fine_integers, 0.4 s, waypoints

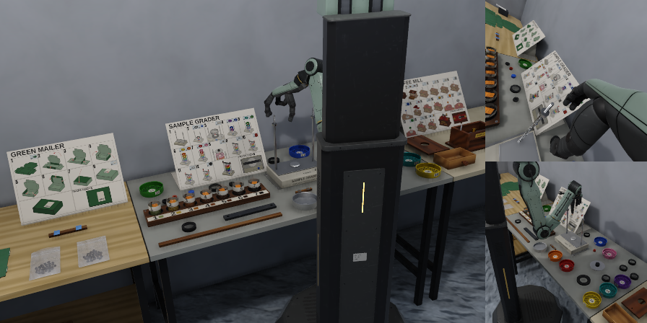R 436 187 285, 6 13 -99, 51 85 14, 80, tips 19 7 149, 31 106 150, 8 106 150, -13 48 80. Base. Camera -1434 398 957, 91 -2 -42, -5 -100 -6
43612,18663,28534,8228,30008,2127,8034,1942,650,14854,3103,10608,15017,827,10580,14977,-1334,4808,7985,0,0,0

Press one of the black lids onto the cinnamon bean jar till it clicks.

53470,15281,25234,14546,27495,909,8045,1961,657,14846,3060,10632,15017,825,10569,14978,-1335,4854,7973,1,0,-1
